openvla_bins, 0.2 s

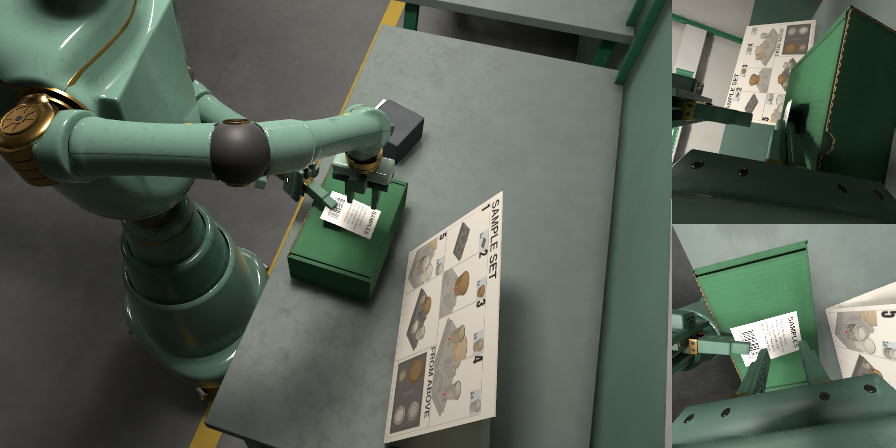R 55 -50 1223, 2 56 83, 94 26 -20, 41. L -12 -41 1282, 72 65 -26, -15 50 85, 0. Base. Camera 1155, -2 -56 -83

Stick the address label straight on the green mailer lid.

127 134 136 128 129 129 94 127 132 134 128 128 128 0 128 128 128
